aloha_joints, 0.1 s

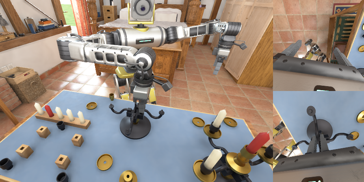R joints 102 38 -97 90 99 -90 -3, 488 -178 129, 0 0 -100, 81 -59 0, 13. L joints 123 74 -110 114 -77 97 -100, 370 340 166, 0 0 -100, 66 -75 0, 110. Torso joints 352. Base. Camera 828 -345 488, -75 31 -59, 37 93 1
[2.150, 1.299, -1.922, 1.991, -1.351, 1.701, -1.744, 1.00, 1.772, 0.667, -1.686, 1.569, 1.728, -1.578, -0.052, 0.12, 0.352, 0.000, 0.000, 0.000]

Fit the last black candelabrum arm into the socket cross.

[2.150, 1.299, -1.922, 1.992, -1.351, 1.701, -1.744, 1.00, 1.754, 0.669, -1.691, 1.574, 1.714, -1.563, -0.059, 0.00, 0.352, 0.000, 0.000, 0.000]
